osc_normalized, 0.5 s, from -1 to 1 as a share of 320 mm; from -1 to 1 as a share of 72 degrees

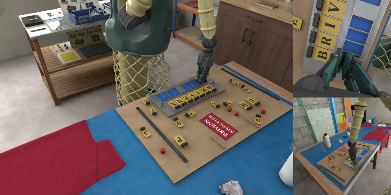R 574 -140 69, 2 -11 -99, -96 29 -6, 11. Base. Camera 1056 -1213 845, -50 58 -64, 76 65 0

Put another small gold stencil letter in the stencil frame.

[0.002, -0.003, -0.039, 0.000, 0.000, 0.000, 0.99, 0.000, 0.000, 0.000]
